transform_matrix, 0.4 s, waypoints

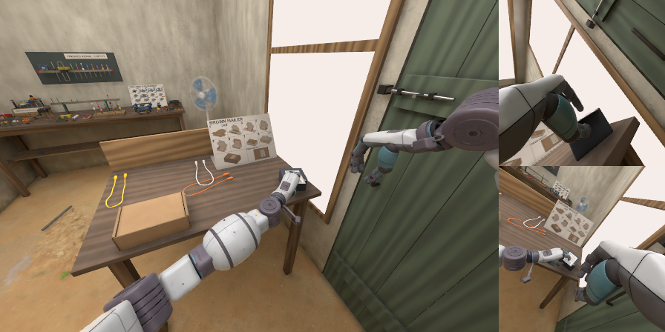R 663 -334 1124, 16 5 -99, 95 25 17, 24, tips 21 36 154, 30 80 155, 6 80 155. L 907 -219 901, 74 -42 -53, -46 27 -85, 19, tips 22 -30 153, 23 -85 155, 8 -54 93. Base. Head 0 31. Camera 226 0 1414, 85 0 -52, 0 -100 0
right matrix: -0.256 0.953 0.160 0.663 0.967 0.252 0.046 -0.334 0.003 0.166 -0.986 1.124; gripper: 0.024; thumb: 0.021 0.036 0.154; index: 0.030 0.080 0.155; middle: 0.006 0.080 0.155
left matrix: -0.495 -0.461 0.737 0.907 -0.869 0.267 -0.417 -0.219 -0.004 -0.847 -0.532 0.901; gripper: 0.019; thumb: 0.022 -0.030 0.153; index: 0.023 -0.085 0.155; middle: 0.008 -0.054 0.093
base: 0.000 0.000 0.000
head: 0.000 0.550

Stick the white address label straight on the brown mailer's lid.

right matrix: -0.256 0.953 0.160 0.663 0.967 0.252 0.046 -0.333 0.004 0.167 -0.986 1.124; index: 0.030 0.081 0.155; middle: 0.006 0.080 0.154
left matrix: -0.493 -0.461 0.738 0.917 -0.870 0.265 -0.415 -0.223 -0.005 -0.847 -0.532 0.898; thumb: 0.022 -0.030 0.154; index: 0.023 -0.086 0.155
